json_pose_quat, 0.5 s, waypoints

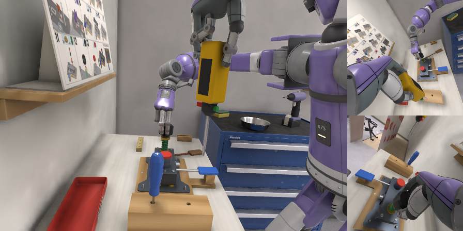R 458 -212 158, 0 -1 -100, 27 96 -1, 44, tips 14 16 124, 24 75 125, 6 75 125, -10 40 61. L 425 115 408, -1 2 -100, -44 90 2, 35, tips 17 -19 124, 25 -70 126, 7 -69 125, -10 -43 56. Base. Camera 552 501 403, -16 -95 -26, -99 14 9
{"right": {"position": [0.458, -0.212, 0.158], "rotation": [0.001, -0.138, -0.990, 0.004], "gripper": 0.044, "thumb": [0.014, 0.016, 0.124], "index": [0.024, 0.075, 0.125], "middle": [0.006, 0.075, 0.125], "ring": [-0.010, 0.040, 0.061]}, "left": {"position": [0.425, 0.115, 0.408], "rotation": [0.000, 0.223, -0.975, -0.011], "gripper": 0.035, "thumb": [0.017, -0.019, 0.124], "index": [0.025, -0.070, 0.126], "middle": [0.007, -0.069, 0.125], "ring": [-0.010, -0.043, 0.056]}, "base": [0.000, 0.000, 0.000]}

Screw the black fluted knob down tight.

{"right": {"position": [0.457, -0.213, 0.159], "rotation": [0.002, -0.524, -0.852, 0.002], "gripper": 0.029, "thumb": [0.018, 0.038, 0.120], "index": [0.023, 0.063, 0.123], "middle": [0.006, 0.065, 0.123], "ring": [-0.010, 0.042, 0.056]}, "left": {"position": [0.425, 0.115, 0.409], "gripper": 0.020, "thumb": [0.022, -0.065, 0.106], "index": [0.021, -0.046, 0.118], "middle": [0.006, -0.049, 0.117], "ring": [-0.010, -0.044, 0.056]}}
